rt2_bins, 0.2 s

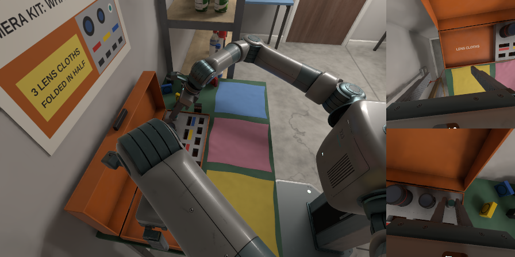R 739 -186 863, 50 0 -87, 0 -100 0, 29. L 622 283 1019, 0 0 -100, 0 -100 0, 128. Base. Camera 535 423 1503, 12 -64 -76, -99 -16 -2

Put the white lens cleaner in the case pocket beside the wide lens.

0 128 128 124 128 128 128 203 128 128 128 128 128 128 0 128 128 128
